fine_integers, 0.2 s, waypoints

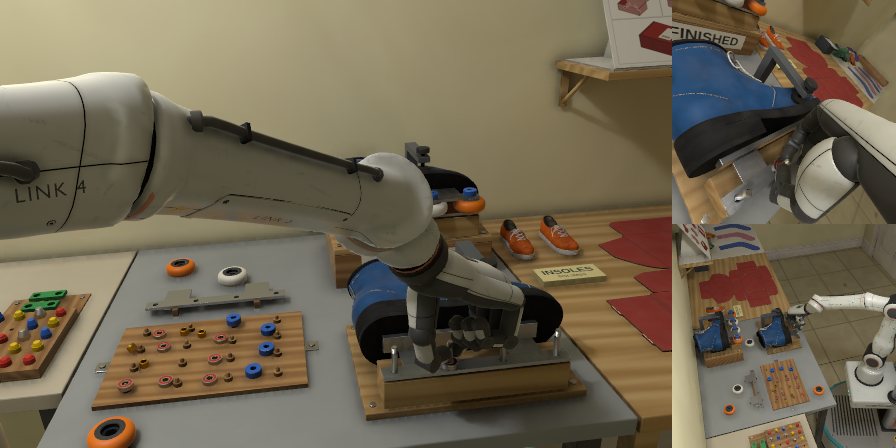R 504 -248 71, 0 -1 -100, 74 -68 1, 0, tips 25 54 152, 26 79 155, 9 62 102, -14 57 91, -30 56 82. Base. Camera -110 -239 516, 90 20 -38, 19 -98 -5
50437,-24835,7087,28702,12593,34,0,2515,5360,15213,2626,7944,15516,875,6163,10249,-1411,5732,9137,-3006,5613,8228,0,0,0

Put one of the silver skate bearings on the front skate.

50382,-24752,6933,28686,12588,62,0,2498,5738,15047,2726,7344,15316,875,6163,9749,-1411,5732,8737,-2906,5713,7827,4,-3,1
